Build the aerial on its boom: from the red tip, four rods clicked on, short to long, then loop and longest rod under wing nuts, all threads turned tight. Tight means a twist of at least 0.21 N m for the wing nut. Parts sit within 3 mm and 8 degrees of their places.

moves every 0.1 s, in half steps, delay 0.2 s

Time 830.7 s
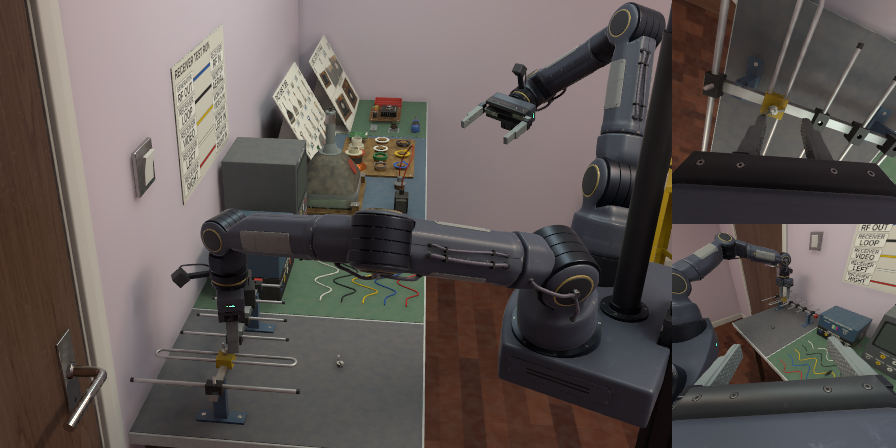C526 R588651675431528433429493570110e661587660 L453710546500600500484500599044e519635507

L464498507
L476498524
L487500534
L503498535
L521498532
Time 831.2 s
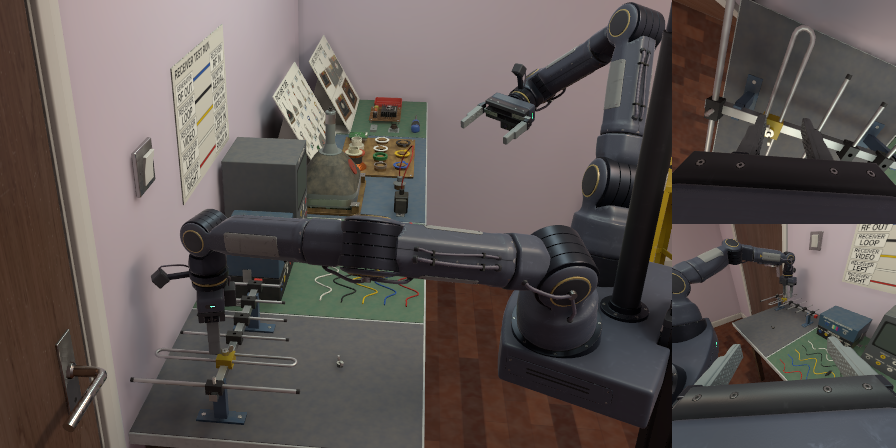C526 R587651675431528433429493570110e661587660 L445710548500600499484501599045e515640516

L535498522
L542498514
L543498503
L536498486
L524498470
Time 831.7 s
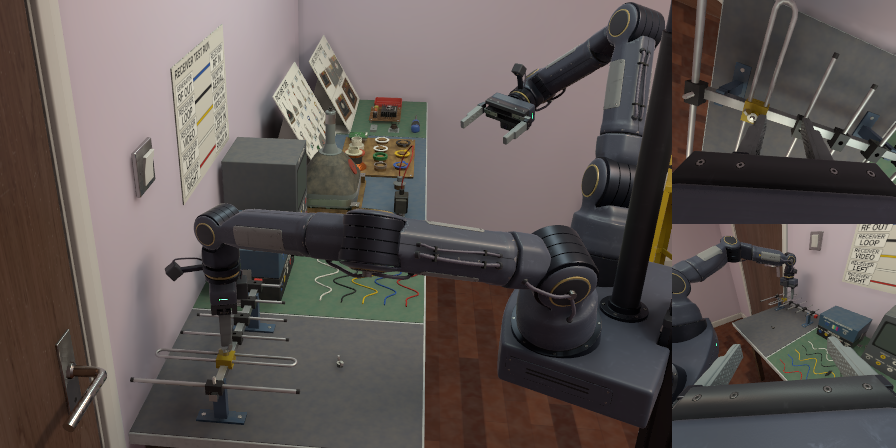C526 R588651675431528433429493570110e661587660 L452711553500600499484501599044e517636512

L512498462
L495498463
L478500470
L466500483
L461500491
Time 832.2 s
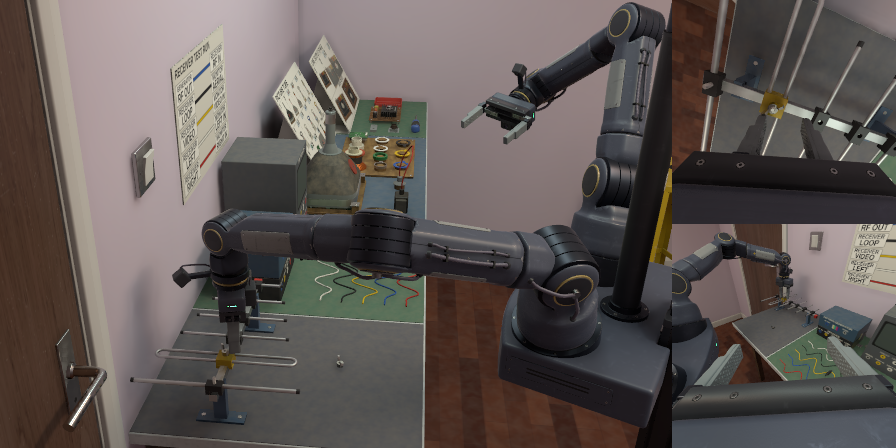C526 R588650675431528433429493570110e661587660 L453710546500600500484500599044e519635507

L464498501
L473498519
L486498531
L498498539
L514498536
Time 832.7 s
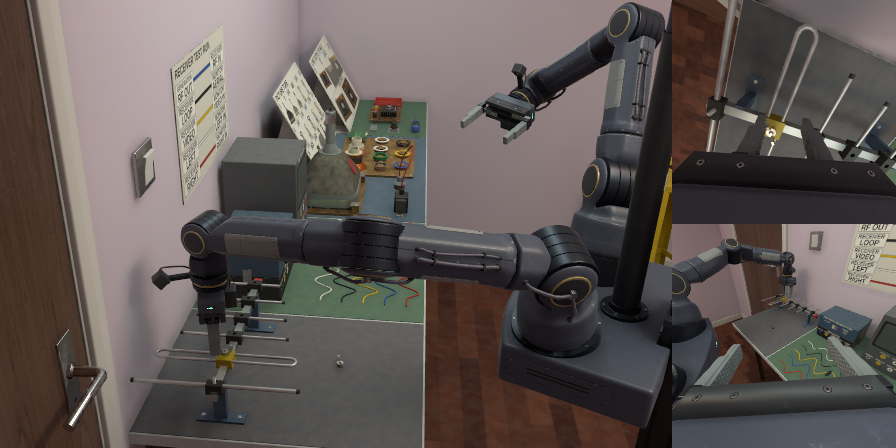C526 R587651675431528433429493570110e661587660 L445711548500600499484501599045e515640515

L529498526
L540498513
L545498504
L540498492
L528498478
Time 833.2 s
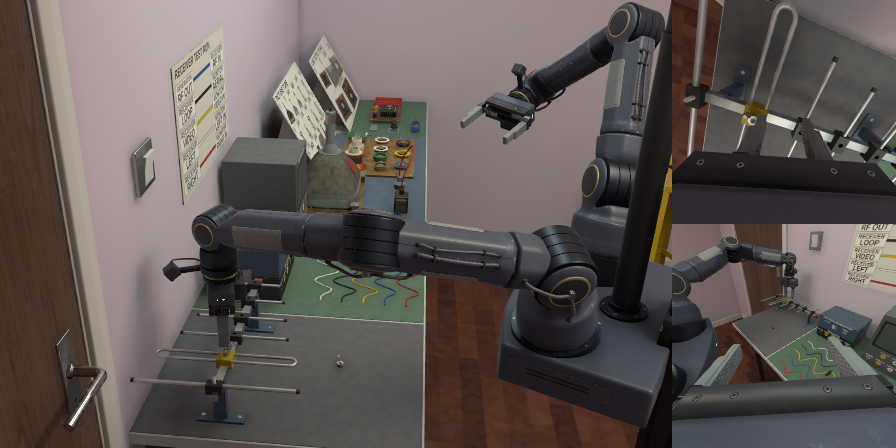C526 R588651675431528433429493570110e661587660 L451711553500600499484501599044e517636512

L513500466
L500500460
L486500466
L472498476
L472498489
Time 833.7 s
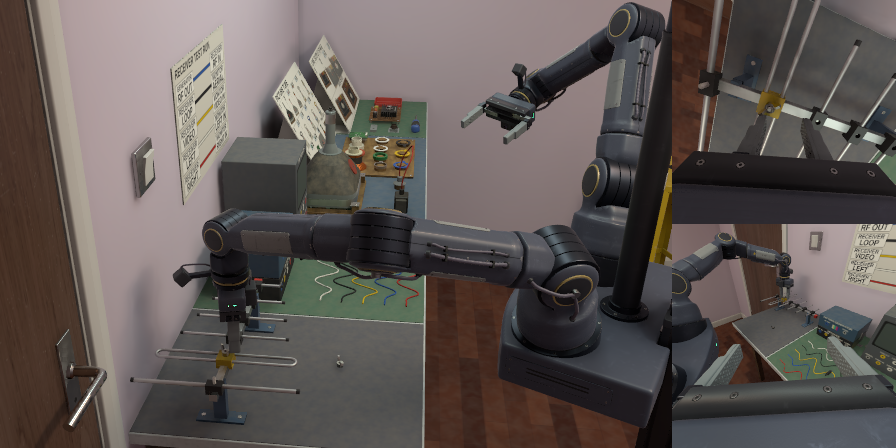C526 R588651675431528433429493570110e661587660 L454711547500600500484500599044e519634507

L483498494
hold
hold
hold
hold
hold
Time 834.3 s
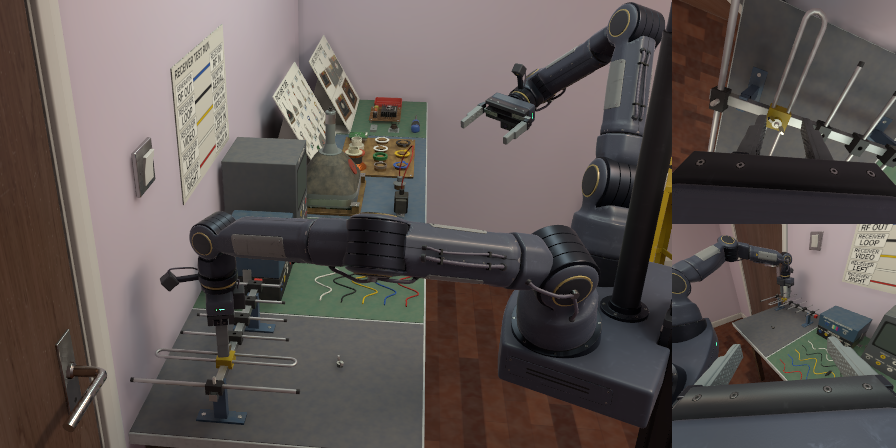C526 R588651675431528433429493570110e661587660 L450711545500600499484501599044e518637509

L502500501
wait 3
L504500493
L509504486500500500490
L509506484
L506506489
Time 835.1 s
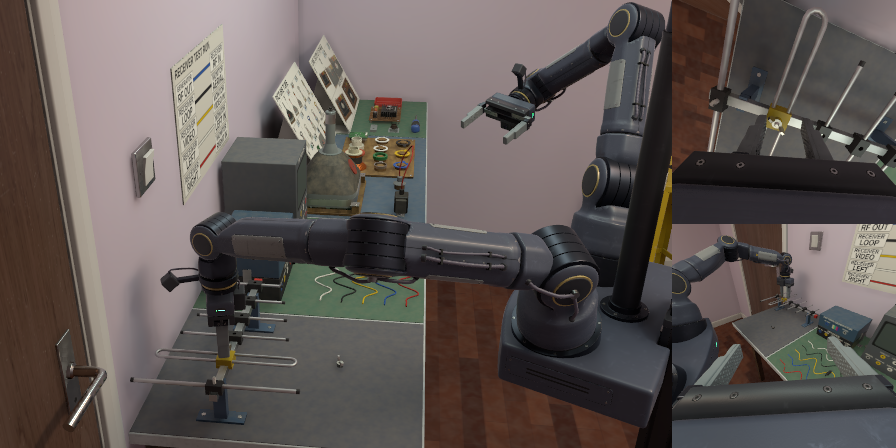C526 R588651675431528433429493570110e661587660 L450711544500600499484501599044e518637508

L504504495
hold
hold
L500498500500500500466
hold
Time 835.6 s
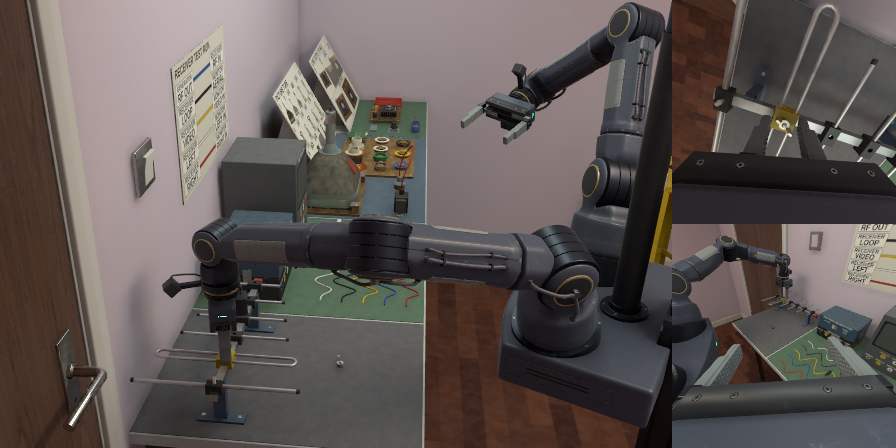C526 R588651675431528433429493570110e661587660 L451713543500600499484501599034e518637507

L502498501
hold
L503498499500506500500
L503498499500534500500
L503498499500564500500
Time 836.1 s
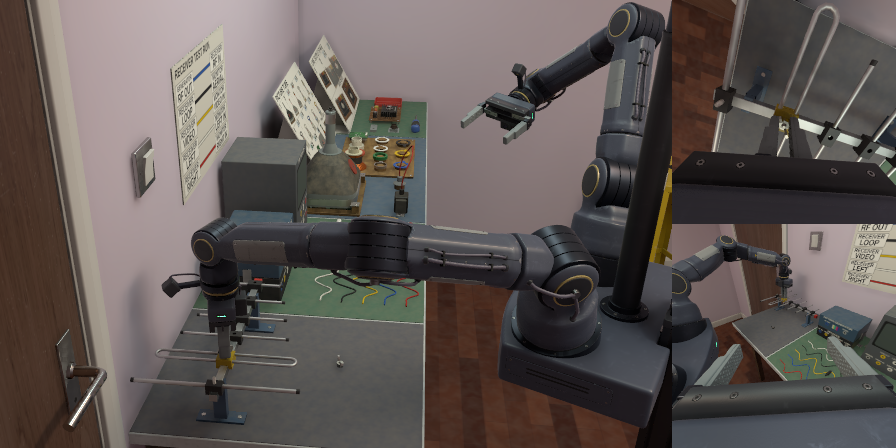C526 R587651675431528433429493570110e661587660 L451713543500600499484501599012e518637507

L503498499500582500500
L503498499500584500500
L503498499500584500500
L503498499500584500500
L503498499500586500500
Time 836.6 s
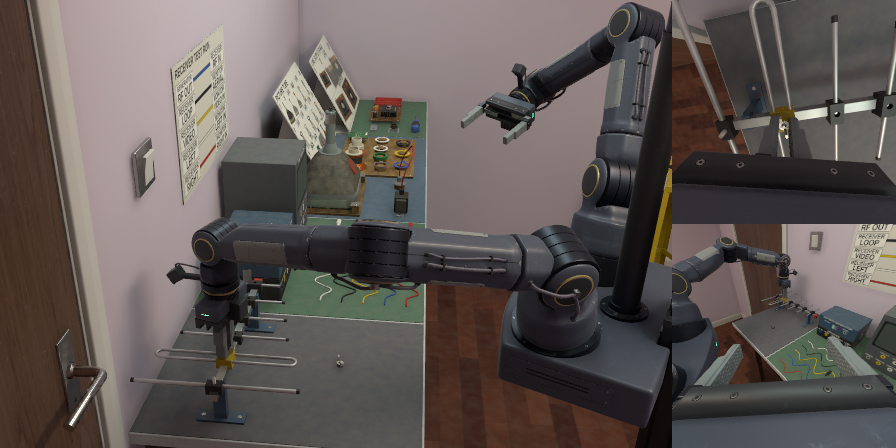C526 R588651675431528433429493570110e661587660 L451713543500600499549501587012e518638506

L503498499500586500500
L503498499500584500500
L503498499500584500500
L501498498500584500500
L501498498500582500500
